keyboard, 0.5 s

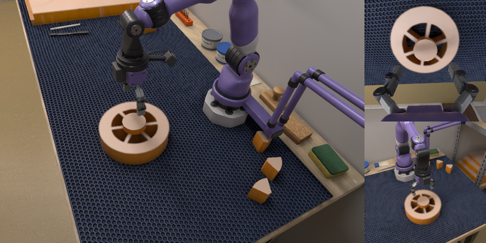R -70 472 490, 0 100 0, 46 0 -89, 82. Camera 614, 8 73 68, 99 -11 0

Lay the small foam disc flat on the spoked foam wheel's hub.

> r21
